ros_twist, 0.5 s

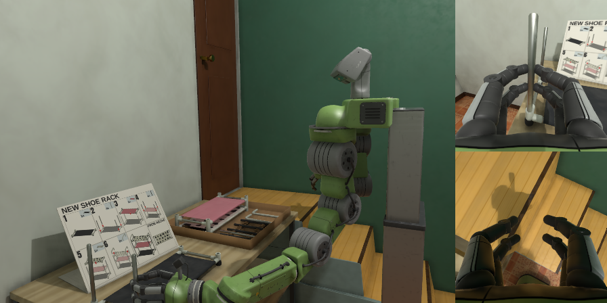R 331 -671 894, 26 -49 -83, -88 -47 0, 40, tips 18 -28 147, 18 28 147, -18 28 147, -18 -28 147. L 478 641 912, 96 27 -1, 27 -96 0, 4, tips 18 10 145, 18 -10 145, -18 -11 145, -18 10 145. Base. Camera -138 1233 1373, 49 -86 -14, -87 -49 -3

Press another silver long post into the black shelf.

right_twist: {linear: {x: 0.000, y: 0.000, z: 0.000}, angular: {x: 0.00, y: 0.00, z: 0.00}}
right_gripper: {position: 0.041}
right_thumb: {thumb_x: 0.000, thumb_y: 0.000, thumb_z: 0.000}
right_index: {index_x: 0.000, index_y: 0.000, index_z: 0.000}
right_middle: {middle_x: 0.000, middle_y: 0.000, middle_z: 0.000}
right_ring: {ring_x: 0.000, ring_y: 0.000, ring_z: 0.000}
left_twist: {linear: {x: 0.001, y: 0.000, z: -0.013}, angular: {x: 0.00, y: 0.00, z: 0.00}}
left_gripper: {position: 0.000}
left_thumb: {thumb_x: 0.000, thumb_y: 0.056, thumb_z: 0.039}
left_index: {index_x: 0.000, index_y: -0.074, index_z: 0.065}
left_middle: {middle_x: 0.000, middle_y: -0.075, middle_z: 0.065}
left_ring: {ring_x: 0.000, ring_y: 0.073, ring_z: 0.063}
cmd_vel: {linear: {x: 0.000, y: 0.000}, angular: {z: 0.000}}
